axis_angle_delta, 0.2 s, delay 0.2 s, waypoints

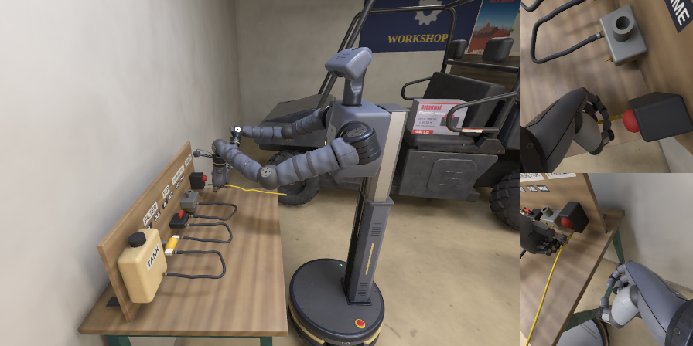R 566 -233 75, -47 60 -64, 88 24 -42, 10, tips 17 29 107, 17 65 108, 7 44 74, -10 40 66, -21 39 60. L 645 -45 63, 27 -58 -76, 16 -76 64, 0, tips 18 -36 107, 19 -51 109, 7 -45 62, -10 -44 56, -22 -42 50. Base. Camera 375 1025 655, 4 -90 -44, -100 -3 -2

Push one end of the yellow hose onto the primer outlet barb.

right position: 0.0 0.0 0.1; rotation: -0.55 -0.29 0.79 0.5; gripper: 1.1; thumb: 0.0 0.0 0.0; index: 0.0 0.1 0.0; middle: 0.0 0.0 0.0; ring: 0.0 0.1 -0.1; little: 0.0 0.0 -0.2
left position: 1.0 0.0 0.0; rotation: 0.09 -0.15 -0.99 0.4; thumb: 0.1 -1.5 -0.9; index: 0.3 1.5 -1.2; middle: 0.0 -0.1 -0.1; ring: 0.0 0.0 -0.1; little: 0.0 -0.1 -0.1
base: 0.0 0.0 0.0
